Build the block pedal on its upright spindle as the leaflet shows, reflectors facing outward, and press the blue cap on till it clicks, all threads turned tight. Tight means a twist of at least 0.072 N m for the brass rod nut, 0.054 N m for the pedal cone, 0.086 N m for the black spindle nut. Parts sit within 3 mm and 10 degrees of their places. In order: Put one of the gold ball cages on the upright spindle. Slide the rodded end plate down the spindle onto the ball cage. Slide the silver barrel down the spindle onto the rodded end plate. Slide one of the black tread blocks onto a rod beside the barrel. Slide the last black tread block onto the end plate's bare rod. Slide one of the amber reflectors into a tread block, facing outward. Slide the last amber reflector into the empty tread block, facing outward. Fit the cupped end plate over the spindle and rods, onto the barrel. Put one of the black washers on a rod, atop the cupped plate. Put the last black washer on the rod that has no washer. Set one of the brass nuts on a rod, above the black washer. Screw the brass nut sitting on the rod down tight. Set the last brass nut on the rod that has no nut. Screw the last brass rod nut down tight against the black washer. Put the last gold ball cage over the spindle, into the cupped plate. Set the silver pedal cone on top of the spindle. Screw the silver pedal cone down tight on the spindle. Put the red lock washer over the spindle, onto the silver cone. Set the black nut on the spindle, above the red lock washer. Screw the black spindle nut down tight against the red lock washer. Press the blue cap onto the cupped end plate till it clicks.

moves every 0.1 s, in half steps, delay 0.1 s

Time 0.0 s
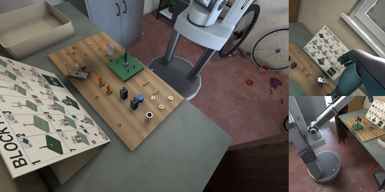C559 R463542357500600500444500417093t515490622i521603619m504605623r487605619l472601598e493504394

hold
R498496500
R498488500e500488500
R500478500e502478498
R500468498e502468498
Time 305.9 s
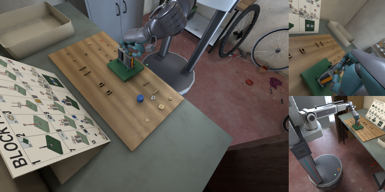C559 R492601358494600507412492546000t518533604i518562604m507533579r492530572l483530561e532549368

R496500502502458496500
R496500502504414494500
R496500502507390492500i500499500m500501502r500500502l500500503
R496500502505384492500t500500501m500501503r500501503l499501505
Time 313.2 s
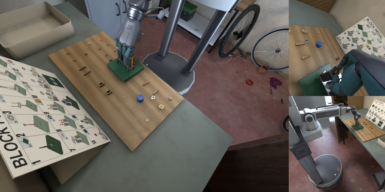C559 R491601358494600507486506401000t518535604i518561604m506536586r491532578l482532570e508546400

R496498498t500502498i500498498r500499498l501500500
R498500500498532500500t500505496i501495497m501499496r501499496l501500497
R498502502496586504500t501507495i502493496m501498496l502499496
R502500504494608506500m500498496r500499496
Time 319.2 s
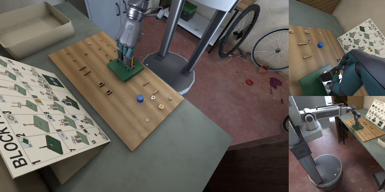C559 R492601358493599508491507401000t518535604i519560604m506536585r491532578l483532569e508546399

R496500498498480498500t500502498i500498499r500499498l500501500
R498500502496546502500t500505496i501495497m501498496r500499496l501499497
R498502502494594504500t500507495i501493496l501499496
R500500502494608506500t500506497m500498496r500499496l502499496
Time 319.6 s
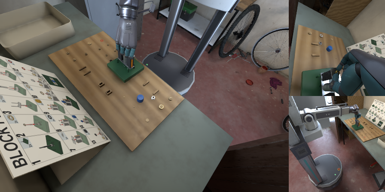C559 R491601358494600507487506401000t518536603i519559604m506535584r491531577l482532568e513546401

R500498502493606508500t501506497m500498496r500499496l502499496
R502500500493604508500m500498496r500499496l501500496
R502500500493606508500m500499496r500499496l501499496
R500500500493608510500m500499496r500499496l501499496
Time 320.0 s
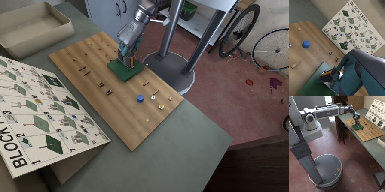C559 R492601358496600507421501439000t518537603i519559603m507533579r491530573l484531563e528547394

R500500500493614510500t501505498l501500497
R500500500495620510500t500502499i501497499m500499499r500500499l500501500
R502500502495622508500t499499500i500501500m500500502r500501502l500500502
R504500502497590508500t499499500l500500502
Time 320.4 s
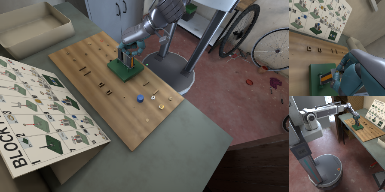C559 R492601358495600506402494518000t518537603i519559604m507532577r491529570l484531560e533549373

R502500502500542504500t499498500l500500502
Rt500498500i500500499
Rt500497501
R500500500t500496500i499502500
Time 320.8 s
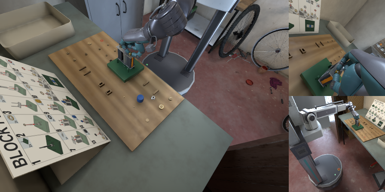C559 R493601358494600506412492546000t518535603i519561604m507532579r491530573l484531562e532550368

R500500500500494500500t500498500
R498500500502458496500t499500500
R496500500504414494500t500501500
R494498502507390492500i500499500
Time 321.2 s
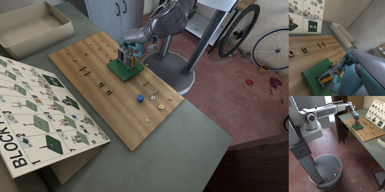C559 R493601358495600507404493527000t517533604i518563604m507532579r491530573l484531562e533549376

R494498502507384492500
R494498500504386494500
R496498500502390494500
R494498500502394494500
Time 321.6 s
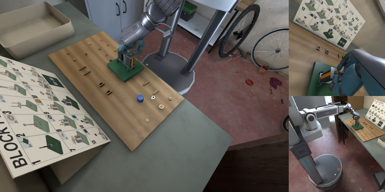C559 R492601358495600508415500448000t518533603i518562604m507532579r491530573l484531562e527547395

R492498497502398494500
R492500497504396494500t500503500i500498500m500504508r500501505l498502509
R494500498505390492500t500505501i501496500
R494498496503402492500
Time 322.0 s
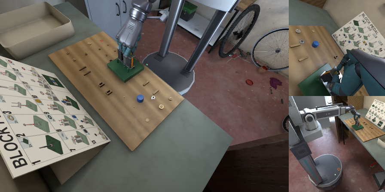C559 R492601358494599508475506403000t518534603i518561604m507534582r491531575l483531566e511546400

R494498496500438494500t500501500i500499500l500501503
R496500498498492498500t500502498i500498499m500500499r500500499l501500500
R498500500496558502500t500505496i501496497m500498496r500499496l501499496
R500500502494600506500t500507495i501494496l502499496
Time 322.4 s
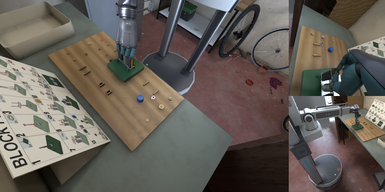C559 R491601357494600507502507400000t518535604i519559604m507536586r491531578l482532570e509546400

R500500502493608508500m500498496r500499496l502499496
R500500500493606508500t501508497i501493497m500498496r500499496l502500496
R500500500493604508500m500498496r500499496l501499496
R502500500493606508500m500499496r500499496l501499496
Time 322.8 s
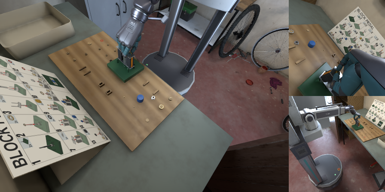C559 R492601358495600507432502427000t517536604i519558603m507534581r492530573l483531564e526547396

R502500500493610510500t502508496m500499496r500499496l501499496
R500502500493616510500t502507497i501494497
R500502500495620510500t500502499i500497499m500499500r500500499l500501500
R502502500495620508500t499499501i500500499m500500502r500501502l500500502
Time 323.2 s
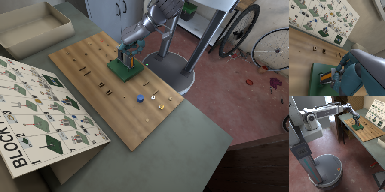C559 R492601358495600505400495500000t518538604i520559604m507532576r492529569l484530560e533548378

R502500502498582506500t499498500i500501500
R502500502500534502500t499497501l500500502
Rt500497500i500501500
Rt500497500i500502500
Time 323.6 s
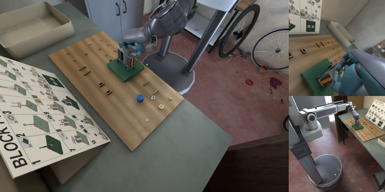C559 R493601358494600506412492546000t517535604i519560604m507532579r492530572l483530562e532549368

Rt499497500i499503501
hold
Rt500499500
hold
